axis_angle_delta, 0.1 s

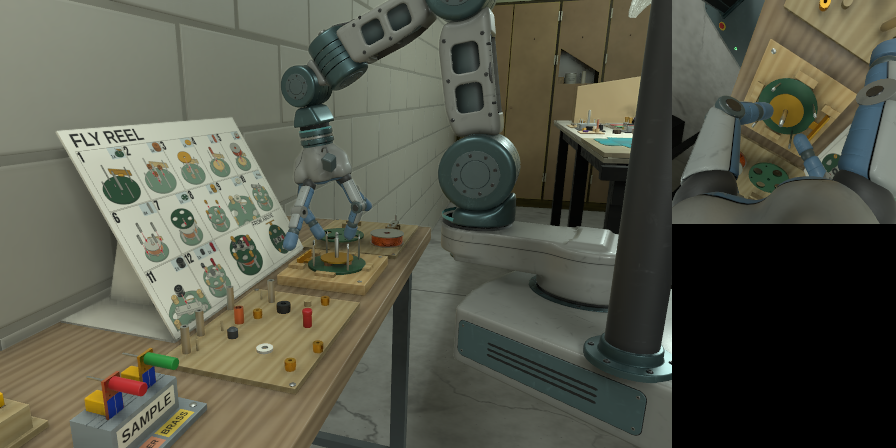R 454 154 78, -12 -12 -99, 95 27 -15, 46, tips 0 -33 157, 124 0 138, 0 33 157, -124 0 138. Base. Camera -233 713 317, 75 -62 -25, -64 -77 -1

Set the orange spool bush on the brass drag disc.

position: 0.0 0.0 1.1; rotation: 0.65 -0.76 0.00 3.0; gripper: 4.7; thumb: 0.0 0.0 0.0; index: 0.0 0.0 0.0; middle: 0.0 0.1 0.0; ring: -0.1 0.0 0.0
base: 0.0 0.0 0.0
